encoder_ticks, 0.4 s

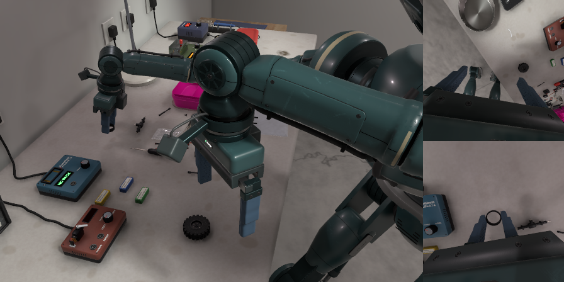R joints 53 59 -26 53 51 -92 20, 499 -633 61, 15 -14 -98, -64 -77 1, 32. L joints 120 6 -98 67 -61 97 -119, 481 -8 288, 0 0 -100, 0 -100 0, 110. Torso joints 262. Camera 691 344 684, -39 -71 -58, -88 48 -1
2655,2717,1753,2656,2633,1005,2272,32,3410,2118,933,2813,1353,3156,693,110,262

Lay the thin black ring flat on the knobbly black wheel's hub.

2555,2783,1780,2933,2738,930,2363,30,3409,2118,933,2814,1353,3155,693,110,262
